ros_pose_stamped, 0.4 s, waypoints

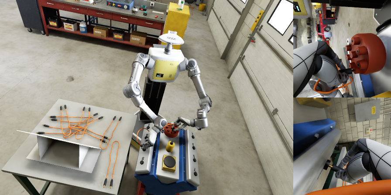R 726 -224 44, 8 -69 -72, 98 -7 18, 2, tips 16 36 135, 18 61 136, 7 49 68, -11 47 60. L 609 34 116, 27 -74 -62, 94 35 0, 2, tips 16 -37 134, 17 -62 135, 7 -48 68, -12 -47 60. Base. Camera 1434 -435 1200, -73 17 -66, 10 98 14
right_pose: {position: {x: 0.7264, y: -0.2240, z: 0.0443}, orientation: {x: 0.699, y: 0.610, z: -0.210, w: 0.309}}
right_gripper: {position: 0.0023}
right_thumb: {thumb_x: 0.0161, thumb_y: 0.0362, thumb_z: 0.1348}
right_index: {index_x: 0.0176, index_y: 0.0606, index_z: 0.1360}
right_middle: {middle_x: 0.0070, middle_y: 0.0487, middle_z: 0.0680}
right_ring: {ring_x: -0.0108, ring_y: 0.0467, ring_z: 0.0604}
left_pose: {position: {x: 0.6090, y: 0.0343, z: 0.1157}, orientation: {x: 0.514, y: 0.739, z: -0.250, w: 0.356}}
left_gripper: {position: 0.0018}
left_thumb: {thumb_x: 0.0163, thumb_y: -0.0372, thumb_z: 0.1341}
left_index: {index_x: 0.0172, index_y: -0.0619, index_z: 0.1349}
left_middle: {middle_x: 0.0070, middle_y: -0.0484, middle_z: 0.0677}
left_ring: {ring_x: -0.0115, ring_y: -0.0471, ring_z: 0.0599}
base: {forward: 0.0000, left: 0.0000, turn_left: 0.000}

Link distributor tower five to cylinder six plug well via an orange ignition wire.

right_pose: {position: {x: 0.7271, y: -0.2205, z: 0.0398}, orientation: {x: 0.699, y: 0.610, z: -0.210, w: 0.308}}
right_gripper: {position: 0.0000}
right_thumb: {thumb_x: 0.0216, thumb_y: 0.0746, thumb_z: 0.1170}
right_index: {index_x: 0.0247, index_y: 0.0243, index_z: 0.1158}
right_ring: {ring_x: -0.0108, ring_y: 0.0461, ring_z: 0.0608}
left_pose: {position: {x: 0.6097, y: 0.0332, z: 0.1103}, orientation: {x: 0.514, y: 0.740, z: -0.250, w: 0.355}}
left_gripper: {position: 0.0000}
left_thumb: {thumb_x: 0.0196, thumb_y: -0.0715, thumb_z: 0.1188}
left_index: {index_x: 0.0244, index_y: -0.0289, index_z: 0.1169}
left_middle: {middle_x: 0.0070, middle_y: -0.0479, middle_z: 0.0681}
left_ring: {ring_x: -0.0110, ring_y: -0.0465, ring_z: 0.0600}
